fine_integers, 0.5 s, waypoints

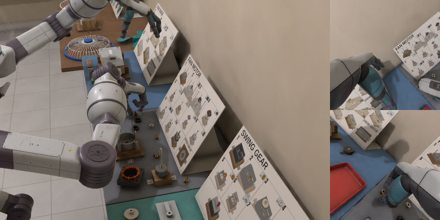R 674 266 29, 5 3 -100, 87 50 5, 13, tips 22 35 153, 23 82 154, 9 54 93. L 710 398 321, 0 0 -100, -100 0 0, 119, tips 22 14 152, 30 -130 154, 6 -130 154. Camera 737 -1275 1004, 3 84 -54, 100 -5 -2
67366,26593,2874,15601,26940,704,1299,2155,3470,15289,2321,8185,15450,867,5434,9311,70954,39758,32077,22211,-22207,2,11900,2152,1369,15189,2991,-12965,15358,581,-13015,15447

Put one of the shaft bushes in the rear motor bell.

67319,26610,2168,15601,26940,721,763,2156,3867,15288,2321,7885,15450,862,5475,9354,70917,39727,32098,22215,-22207,2,11900,2152,1369,15189,2991,-12965,15358,581,-13015,15447
